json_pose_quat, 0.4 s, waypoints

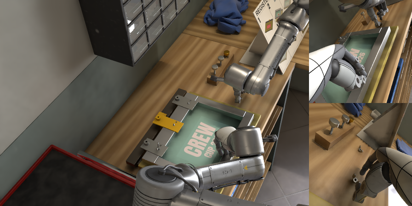R 499 -390 823, 0 0 -100, -3 -100 0, 11, tips 17 31 122, 18 70 123, 7 47 79, -11 43 71. L 435 -84 878, 1 -1 -100, -75 67 -1, 0, tips 18 -46 132, 24 -57 134, 6 -58 134, -11 -61 131. Base. Camera 222 631 1926, 38 -57 -73, -88 -45 -11
{"right": {"position": [0.499, -0.390, 0.823], "rotation": [0.001, -1.000, 0.015, 0.000], "gripper": 0.011, "thumb": [0.017, 0.031, 0.122], "index": [0.018, 0.070, 0.123], "middle": [0.007, 0.047, 0.079], "ring": [-0.011, 0.043, 0.071]}, "left": {"position": [0.435, -0.084, 0.878], "rotation": [0.002, -0.408, 0.913, -0.004], "gripper": 0.000, "thumb": [0.018, -0.046, 0.132], "index": [0.024, -0.057, 0.134], "middle": [0.006, -0.058, 0.134], "ring": [-0.011, -0.061, 0.131]}, "base": [0.000, 0.000, 0.000]}

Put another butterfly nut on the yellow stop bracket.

{"right": {"position": [0.502, -0.390, 0.805], "rotation": [0.001, -1.000, 0.017, -0.001], "gripper": 0.013, "thumb": [0.016, 0.030, 0.122], "index": [0.018, 0.072, 0.124], "middle": [0.007, 0.047, 0.080], "ring": [-0.011, 0.044, 0.072]}, "left": {"position": [0.436, -0.082, 0.868], "rotation": [0.002, -0.411, 0.912, -0.002], "thumb": [0.018, -0.050, 0.131], "index": [0.024, -0.055, 0.134], "middle": [0.006, -0.057, 0.134], "ring": [-0.011, -0.062, 0.131]}}
